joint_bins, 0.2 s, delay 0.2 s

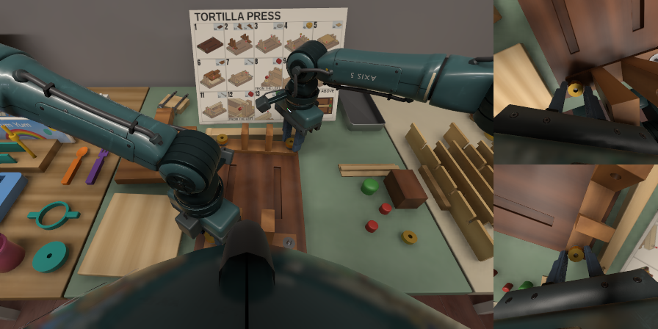R joints 86 23 -99 75 -91 79 -67, 537 -113 65, 0 0 -100, 87 50 0, 32. L joints 100 24 -117 128 83 -66 67, 293 66 68, -1 -1 -100, -59 -81 1, 32. Torso joints 381. Base. Head 0 51. Camera 106 0 504, 63 0 -78, 0 -100 0

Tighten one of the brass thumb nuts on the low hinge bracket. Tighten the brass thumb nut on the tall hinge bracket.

126 128 128 127 127 126 37 74 121 130 131 127 123 124 219 73 132 128 128 128 128 128
